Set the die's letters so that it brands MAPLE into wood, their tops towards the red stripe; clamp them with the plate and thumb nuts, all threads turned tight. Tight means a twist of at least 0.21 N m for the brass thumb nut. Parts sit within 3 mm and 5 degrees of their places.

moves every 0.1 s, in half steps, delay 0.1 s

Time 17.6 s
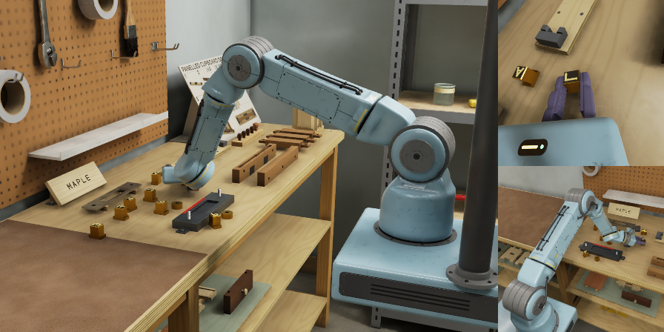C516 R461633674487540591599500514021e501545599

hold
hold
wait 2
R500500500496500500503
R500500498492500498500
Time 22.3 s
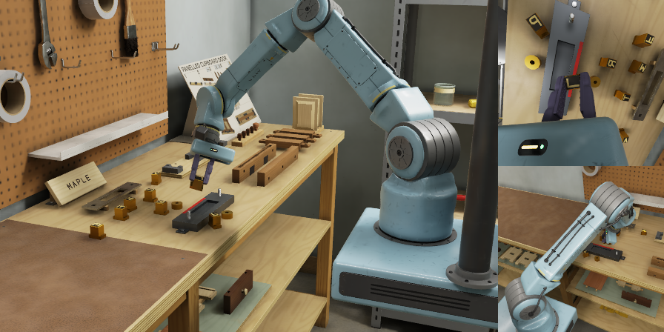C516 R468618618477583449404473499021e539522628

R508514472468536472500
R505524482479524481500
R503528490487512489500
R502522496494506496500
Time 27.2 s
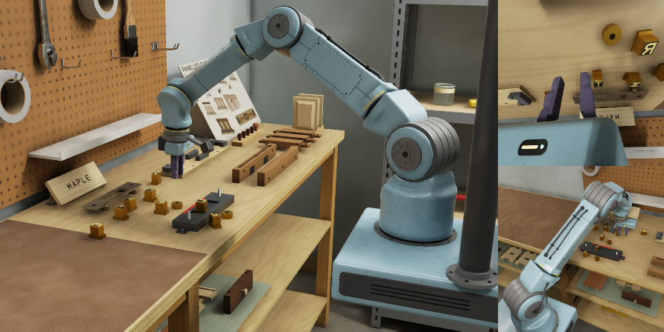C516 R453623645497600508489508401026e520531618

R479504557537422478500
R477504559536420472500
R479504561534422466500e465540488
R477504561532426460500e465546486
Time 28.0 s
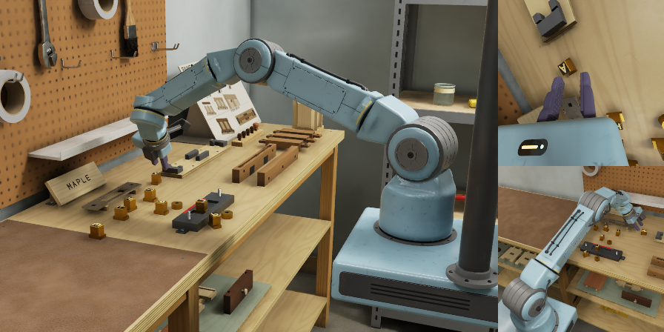C516 R443623671511580558590517460026e505549611

R484500535516462463500
R489502523511474475500
R493506514507486486500
R498512506
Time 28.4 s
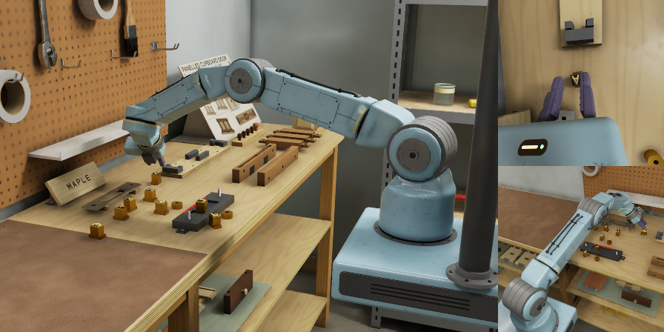C516 R440624676514572568598500480026e501557609

R500516502
R500514500
hold
R500502500
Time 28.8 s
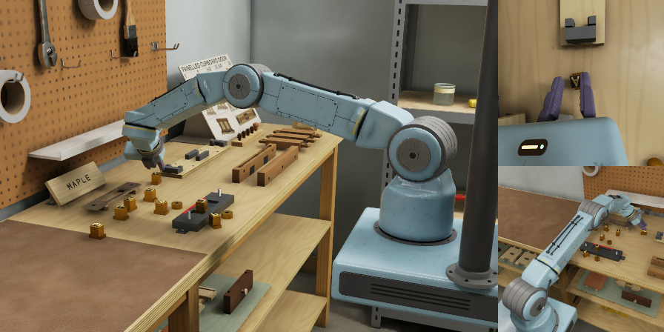C516 R440626677514572568598500480026e501559609

hold
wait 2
R502502500
R502506500
R500512500
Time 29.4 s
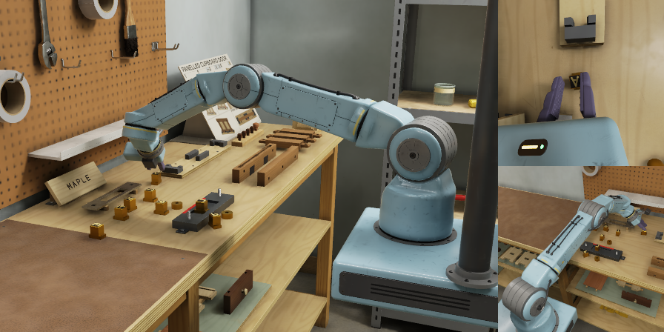C516 R440627677514572568598500480026e501559609

R500518500
R500522500
R500522502
R498516502
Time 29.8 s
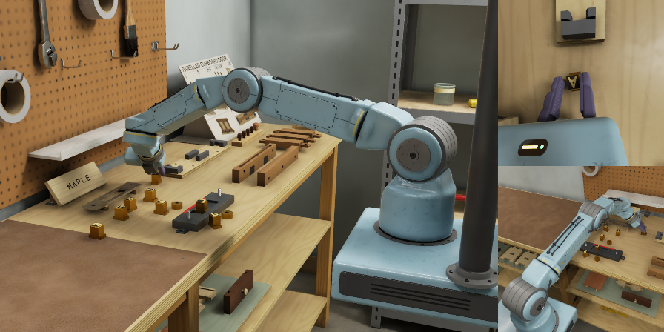C516 R440631677514572568598500480026e500562609

R498508500502500500486
R498502500
hold
R498500500
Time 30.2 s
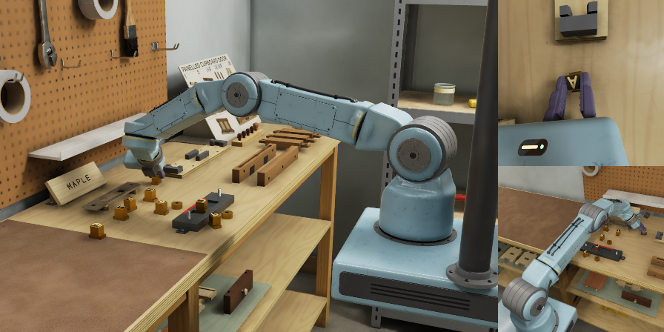C516 R440632677514572568598500480019e500564609

R498500500
hold
R500500500500500500490
hold
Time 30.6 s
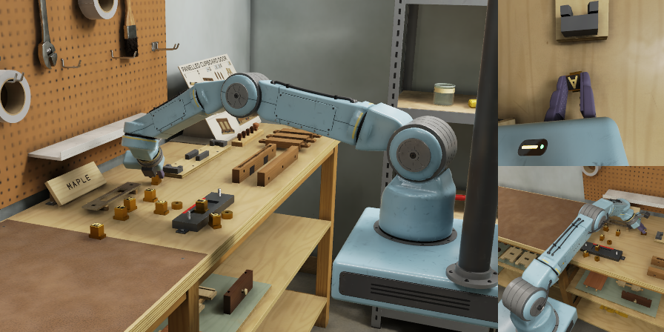C516 R439632677514572568598500480019e500564609

hold
R500492500
R500480500
R502456498498502502500
R507440490496508504500
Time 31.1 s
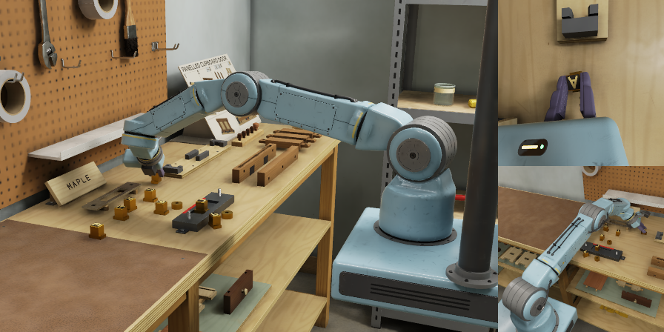C516 R440630677514572568598500480019e500561609

R522444467489526509500
R537462442481544513500
R548480427479558515500
R557492417477570513500
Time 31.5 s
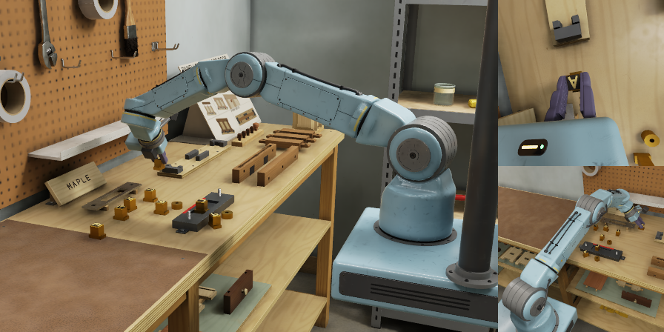C516 R445619668522580556590505457019e503548607

R557498411479574509500e514468501
R559498409484578505500
R559498409486580497500
R557498411490578491500
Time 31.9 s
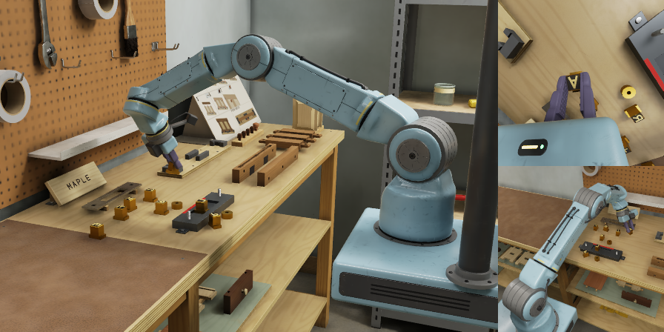C516 R458619649540587527553501415019e506541607

R555500413495576484500
R555500413497576478500
R553502421499570474500
R548502431501562474500
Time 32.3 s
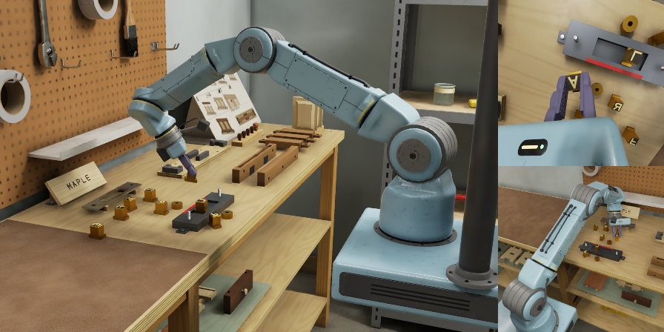C516 R470619630557582496500495400019e506538605

R537510444501548476500
R526520459503534480500
R515528477503518488500
R509526488500508494500
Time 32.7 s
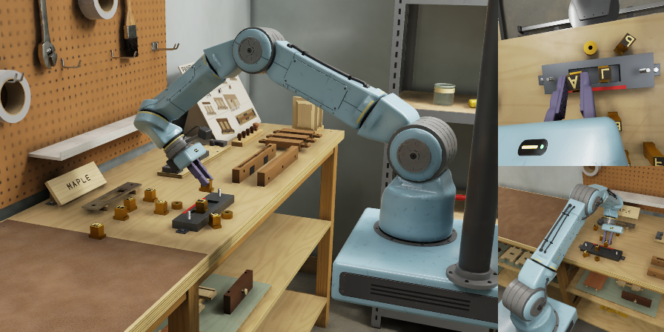C516 R477622620565573477468500405019e505540604

R502518496
R500508500
R500502500
R500502500
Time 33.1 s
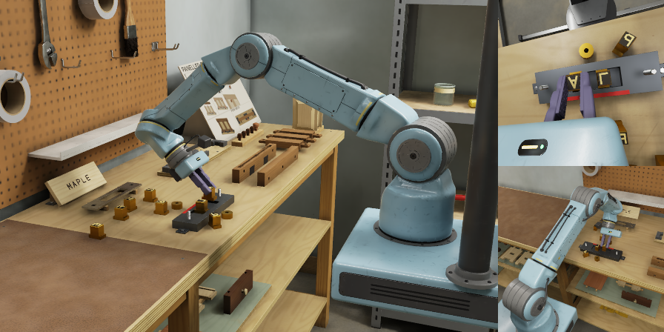C516 R478625619566571476466500406019e505542605

hold
hold
R500500500
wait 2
R500502500
R498502500
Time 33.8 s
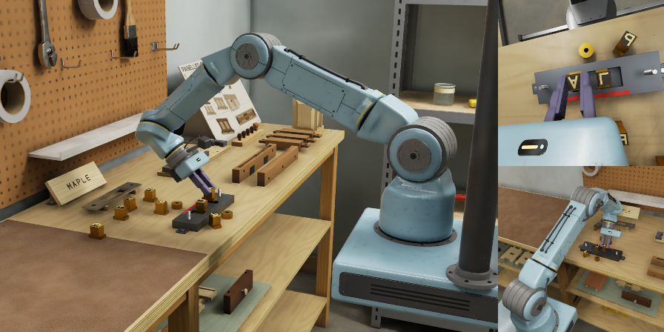C516 R478625619566572476466500406019e505542605

R498504498500500502500
R498508498
R498510500
R498510500500502500500
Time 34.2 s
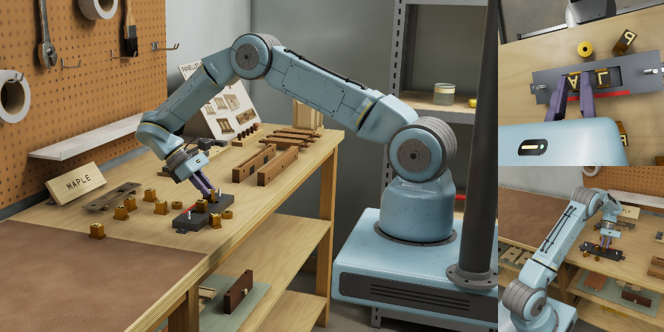C516 R477627619565572476466500406019e504543605

R500510500
R500512500
R500510500
R500506500
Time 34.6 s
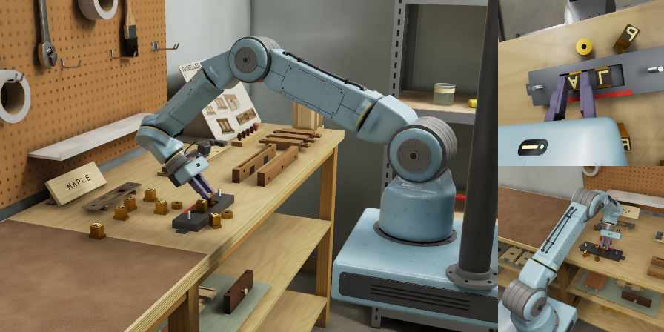C516 R477629619565572475465500406019e504545605

hold
R500502500
hold
hold
R500500500
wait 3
R500500500500500500510
R500500500500500500506
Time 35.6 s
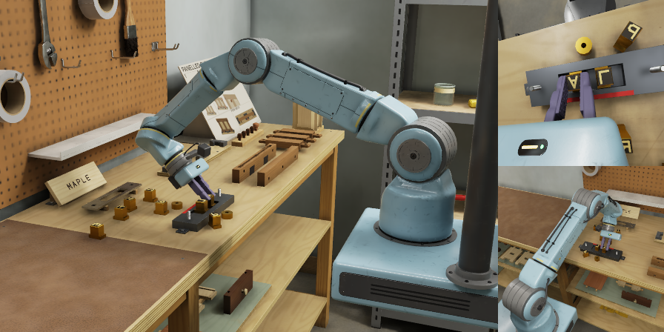C516 R477630619565572476465500406019e504545605

hold
hold
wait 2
R500494498
R498486496
